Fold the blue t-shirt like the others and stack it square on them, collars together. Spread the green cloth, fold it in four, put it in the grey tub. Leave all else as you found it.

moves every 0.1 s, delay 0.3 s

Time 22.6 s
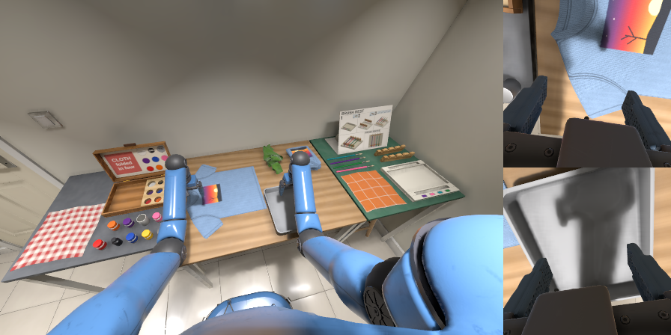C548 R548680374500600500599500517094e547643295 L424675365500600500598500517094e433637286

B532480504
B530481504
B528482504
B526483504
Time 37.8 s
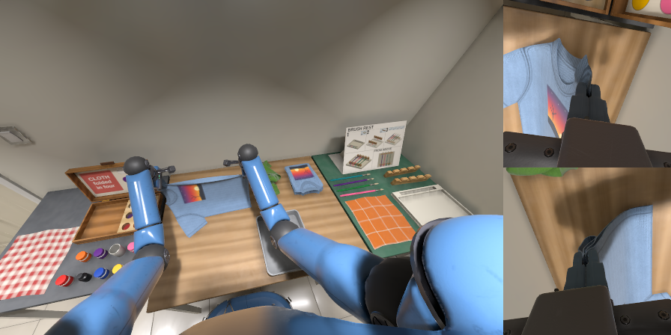C548 R490662390493594534517534408005e525637302 L392662373494594534483465592004e422638284

R497471508508500501500 L496472508508500501500
R497473509508500501500 L496473508507500502500
R497475509507500501500 L496475508507500502500
R497477508507500501500 L497477508507500501500
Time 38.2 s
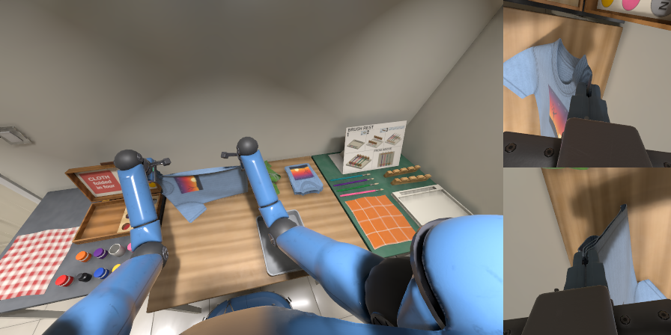C548 R489649393491589544516545412005e523635304 L390649376492589544484455588004e421636286

R497478508507500501500 L497478508506500501500
R497480508506500501500 L496479508505500501500
R497481508505500501500 L496481508505500501500
R497481508505500501500 L497482509506500501500
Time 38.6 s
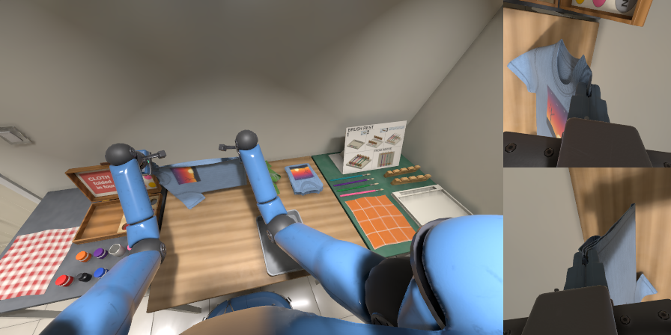C548 R487638397490584553516554418005e522633306 L389638380490584554485446583004e419634288

R497482509505500501500 L497482509506500501500
R497483509505500501500 L497483508505500501500
R498484509506500501500 L497484509505500501500
R498485509506500501500 L497485509505500501500
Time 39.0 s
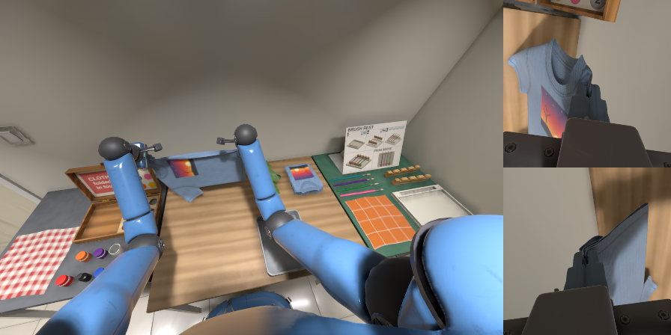C548 R486629400489579560515561422005e520631308 L387629384489579560486439578004e418632290

R498487508505500501500 L498488508505500501500
R498490507504500501500 L498490507504500501500
R499493505 L499493505503500501500
R500496503502501500500 L499496503
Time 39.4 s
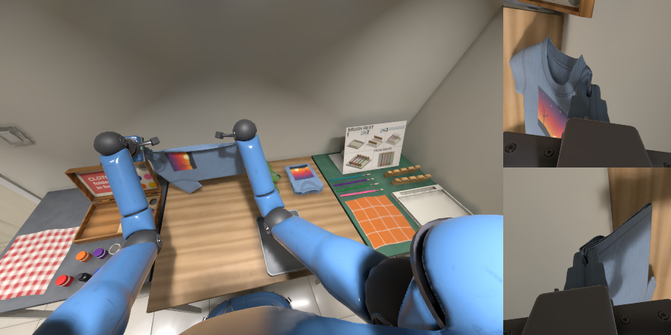C548 R485622405487574566514567427005e519629310 L386622388488574566487433573004e417629293

R500499501 L500498501
hold
hold
hold
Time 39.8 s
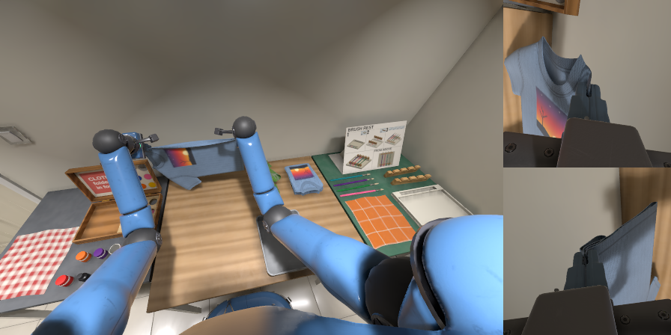C548 R484619407487571569513570430005e519628311 L386619390488571569488430570004e417629293

hold
hold
R501499499
hold
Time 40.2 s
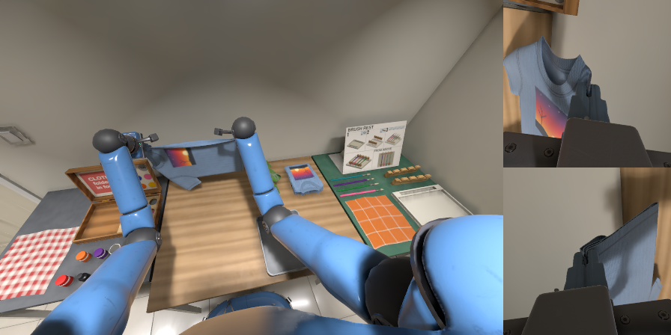C548 R484619407487571569513570430005e519628311 L386619390488571569488430570004e417628293

hold
hold
hold
hold
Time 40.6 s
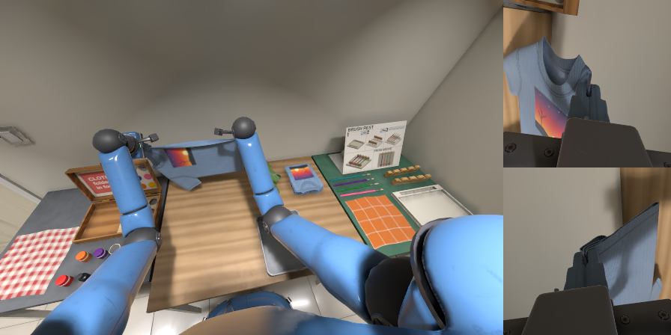C548 R484619407487571569513570430005e519628311 L386619390488571569488430570004e417628293

hold
hold
hold
R501501498 L500501498
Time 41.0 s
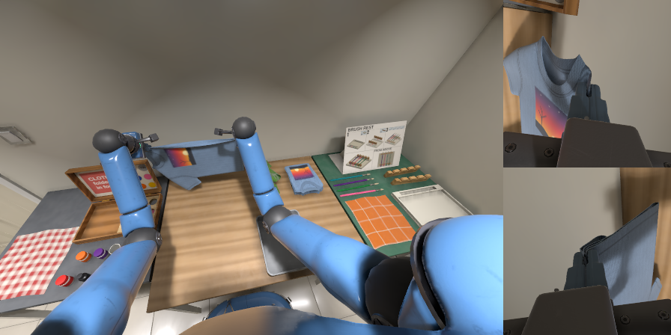C548 R484619407487571569513570430005e519628311 L386619390488571569488430570004e417628293

R501503496 L500503496
R501505493 L501505493
R502507490 L502508490
R503510487 L502511487501499500500
R504513486 L503512485
R504513485 L503513484
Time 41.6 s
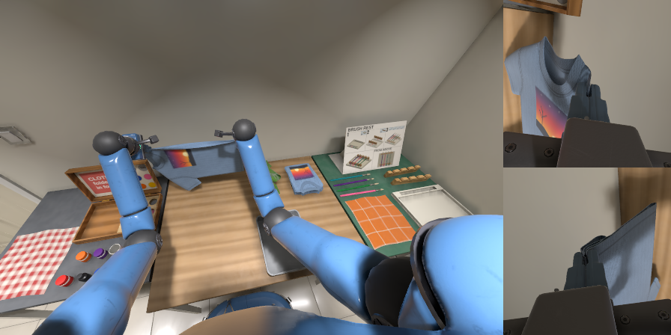C548 R484621405487571569513570430005e519629309 L386620389488571569488430570004e417630292

R503513485 L503513485
R503514484 L503514485
R503514484 L502514484
R503514484 L502514483
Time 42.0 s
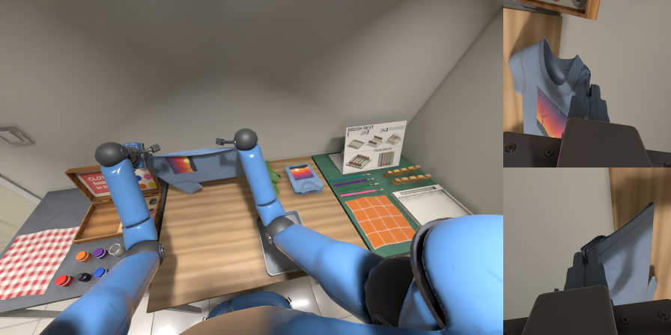C548 R485626399487571569513571430005e521635304 L387626383487571570487429569004e419636286

R504514483 L503514483
R504515482500500499500 L503515482
R504515482 L503515482
R504515482501500499500 L504515482
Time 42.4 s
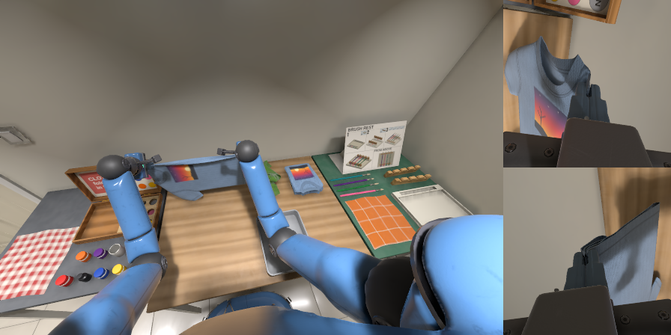C548 R487632392487571569513570430005e524640296 L388632376487571570487429570004e421641278

R504516482 L504516482
R504516482500500499500 L503516481
R504516481 L503516481
R504516481500500499500 L503516481
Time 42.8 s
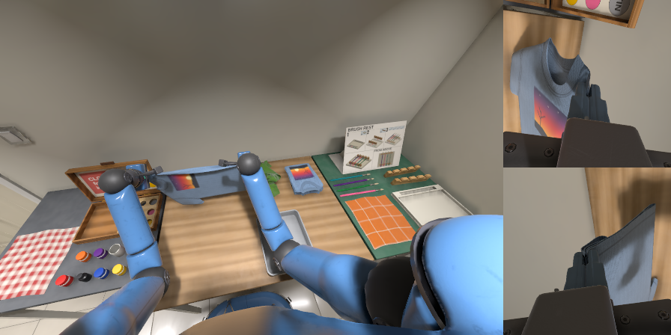C548 R488639384488571570514571431005e527645288 L390639368487571569487429570004e425646270

R504516481 L504516481
R504516481500500499500 L504516481
R505516481500500499500 L503516481499500500500
R504516481500500499500 L503516480
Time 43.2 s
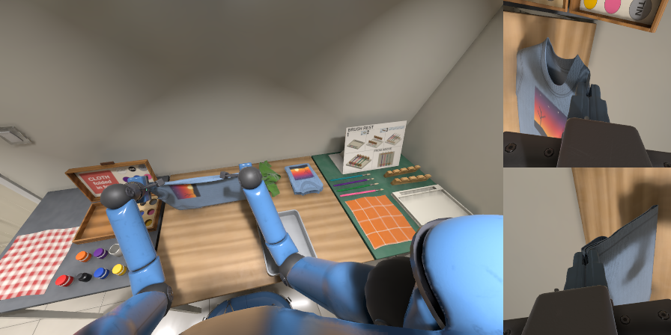C548 R490646376489571569515570430005e531650279 L391647360487571570487429569004e428650260

R504516481 L503516480
R504516481500500498500 L503516481
R504516481 L504515481
R504515481 L503515481
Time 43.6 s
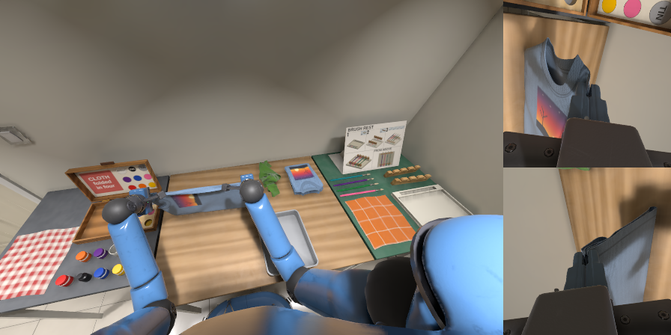C548 R491654368490571569516570430005e536653270 L393654351487571569487430570004e433653250

R504515481500501499500 L503516482
R504515482 L503515482
R504515482500500499500 L503515482
R504515482 L503515482499500500500
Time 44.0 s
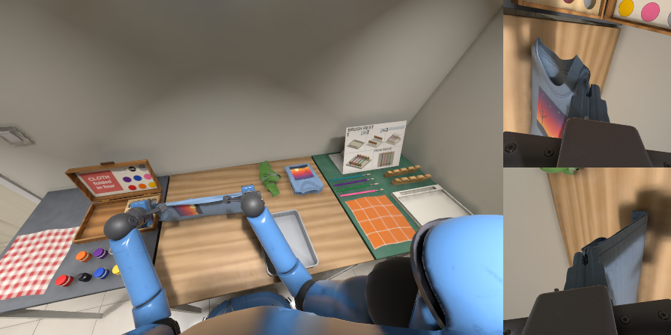C548 R493661359491572569517570430005e541654261 L394661342488572569487430570004e438655240

R504515482499500499500 L503515482498500500500
R504515482 L503515482
R504515483499500499500 L503515482498499500500
R504515483498500498500 L503514482
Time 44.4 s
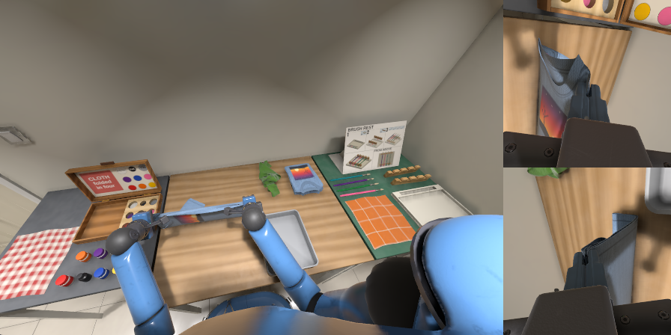C548 R494668351492572569518569430005e547655254 L396668335488572568487430571004e443655232

R504515482 L503514483499500500500
R504515482499501499500 L503514483498500500500
R504515482498501499500 L503514482498500500500
R504514483 L503514483499500500500
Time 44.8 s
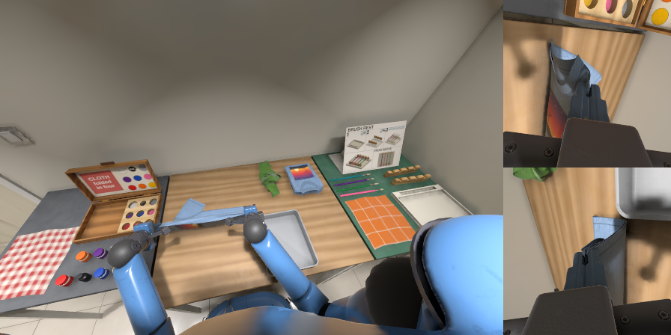C548 R496675343493574567519567428005e552655248 L397675327487574566486432572004e448654225

R503513484499500499500 L502511487499500500500
R502508490 L501505493
hold
hold
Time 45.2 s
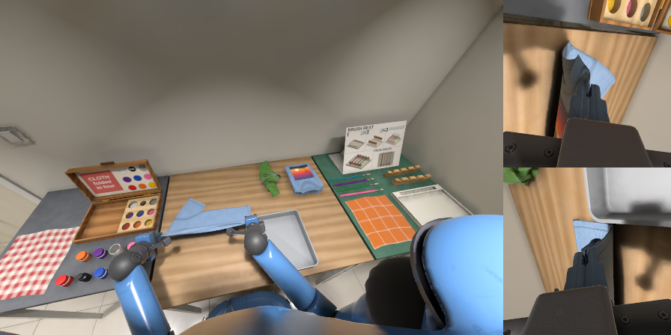C548 R498681335495575566519565427005e558654244 L398681319488575565486434574004e453653219

hold
hold
hold
hold
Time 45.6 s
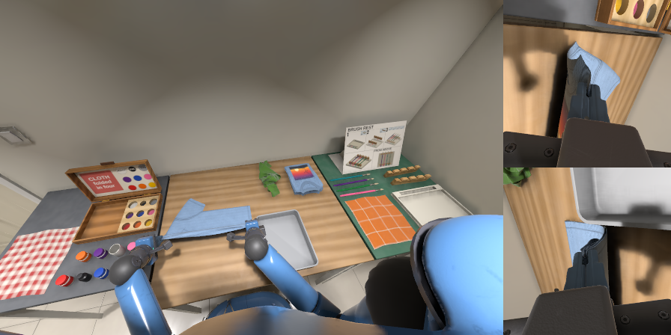C548 R498683333495576565519565426005e559654242 L399682317488576564487435575004e454652218

hold
R500501499499500499500 L500501499499500500500
R501503497498500499500 L500503497498500499500
R501506495497500499500 L501506494496500499500
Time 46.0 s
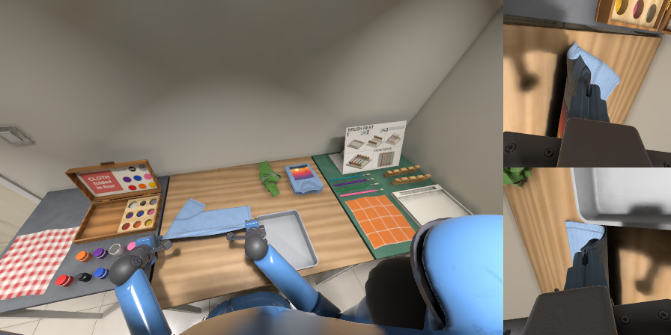C548 R498683333495576565519565426005e559654243 L399682317488576564487435575004e454652218

R502508492496500499500 L501508492494500499500
R502509490495501499500 L501510490492499499500
R502510489494501498500 L501512489491499499500
R502511489494501498500 L502512488491500498500
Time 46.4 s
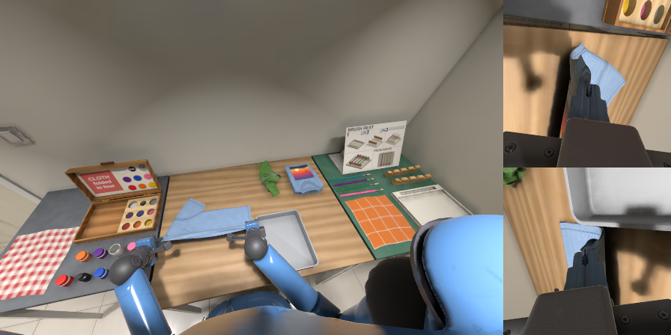C548 R498685331496578562520562424005e559654243 L399684315489579561486438578004e454653218

R502512489494501499500 L502512488491500498500
R503512489494500499500 L502512488491500498500
R503511489494500498500 L502512488491500498500
R503511488493501498500 L502512488491500499500
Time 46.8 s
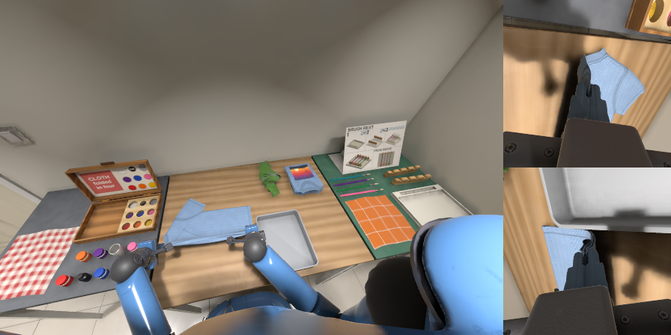C548 R499690326498583555520554419005e560654243 L400690310491586550484449585004e453653219

R502511488493501498500 L502512488491500499500
R502511489494501499500 L501512488491500498500
R502511489494501499500 L501511488491500498500
R503511489493500498500 L502511488491500499500
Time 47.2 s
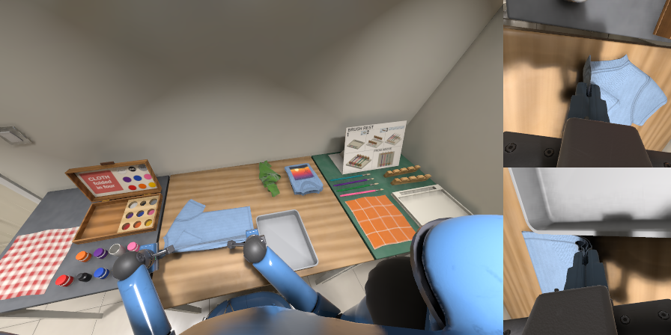C548 R500695321501588547520546413005e560653243 L401695305493592538483462591004e452653220

R503511489493500498500 L502511488491500499500
R502511488494501498500 L502511488491500498500
R502511488494501498500 L502511488491500498500
R502510490494501499500 L501510489492500499500
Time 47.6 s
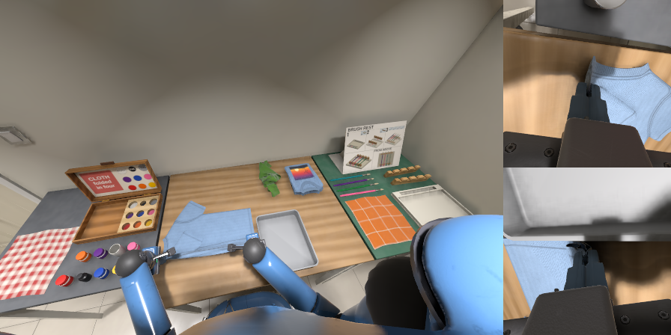C548 R501700316503592538521537409005e560653243 L402700300495597525483475595004e451653221

R502508492495501499500 L501508491493500499500
R502505494497500499500 L501506494495500499500
R501503496498500500500 L500504496497500499500
L500501498498500500500
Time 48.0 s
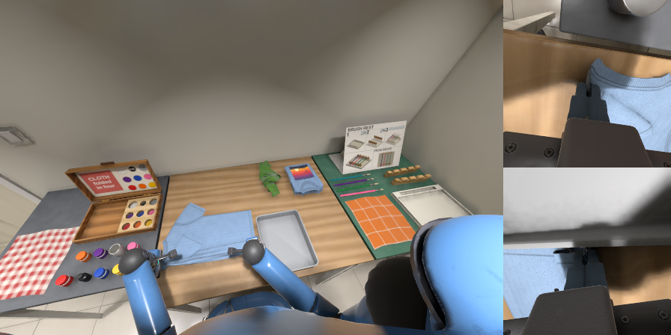C548 R501705312505595530520528406005e560654243 L402705295498599513482487598004e450654222

L500500499
hold
hold
hold
